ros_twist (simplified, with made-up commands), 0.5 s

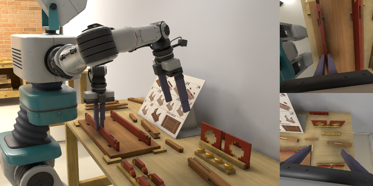R 366 -442 238, 30 -8 -95, -26 -97 0, 128. L 246 -65 58, 0 0 -100, 99 -12 0, 12. Base. Camera -282 -1159 494, 55 80 -22, 83 -56 1

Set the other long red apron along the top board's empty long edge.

right_twist: {linear: {x: 0.000, y: 0.000, z: 0.000}, angular: {x: 0.00, y: 0.00, z: 0.00}}
right_gripper: {position: 0.128}
left_twist: {linear: {x: 0.004, y: 0.002, z: -0.005}, angular: {x: 0.00, y: 0.00, z: 0.00}}
left_gripper: {position: 0.000}
cmd_vel: {linear: {x: 0.000, y: 0.000}, angular: {z: 0.000}}
